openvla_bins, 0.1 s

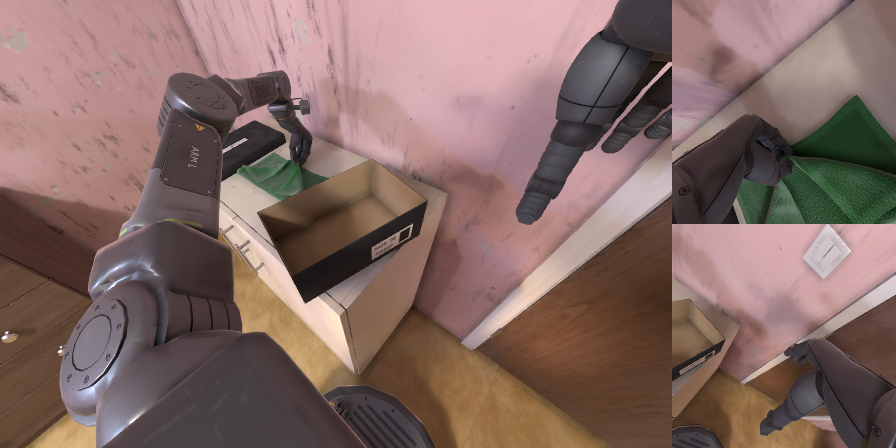R 181 -47 200, 11 64 76, 68 -60 42, 96, tips 15 -12 123, 21 106 124, 4 106 125, -13 107 122, -28 104 102. L -123 -200 781, -21 86 46, -62 25 -74, 5, tips 15 -37 124, 21 -56 125, 4 -58 125, -13 -57 122, -28 -59 109. Camera 484, -11 -64 -76

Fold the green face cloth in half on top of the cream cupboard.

128 128 128 128 128 128 255 128 128 128 128 128 128 128 128 128 128 128 128 128 128 128 129 126 128 128 128 128 36 128 125 129 129 131 129 128 130 128 128 129 128 129 129 128
